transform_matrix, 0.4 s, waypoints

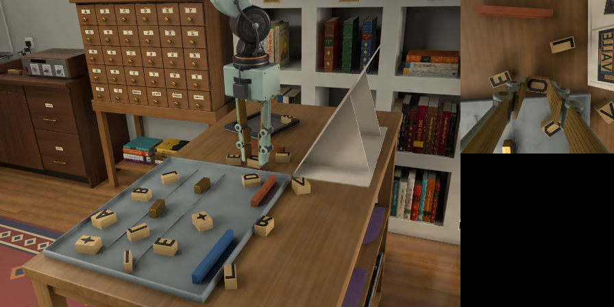R 553 -698 50, 0 0 -100, -21 -98 0, 41. Camera -442 -1117 533, 82 40 -41, 42 -91 -6
matrix: 0.977 -0.213 0.004 0.553 -0.213 -0.977 0.002 -0.698 0.003 -0.003 -1.000 0.050; gripper: 0.041

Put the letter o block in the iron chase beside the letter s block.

matrix: 0.975 -0.221 -0.003 0.571 -0.221 -0.975 -0.003 -0.696 -0.002 0.004 -1.000 0.084; gripper: 0.037
